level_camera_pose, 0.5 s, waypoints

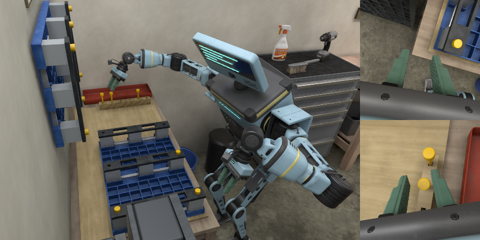R -379 821 1536, -48 78 -39, -62 1 78, 33. L 194 746 703, -34 93 -15, -39 0 92, 33. Base. Camera 974, 3 56 83, 100 -5 0
R405705634452578461438501578033 L549686426466593485461500592033 B500500500

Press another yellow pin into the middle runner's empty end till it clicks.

R406713635452579461438501578033
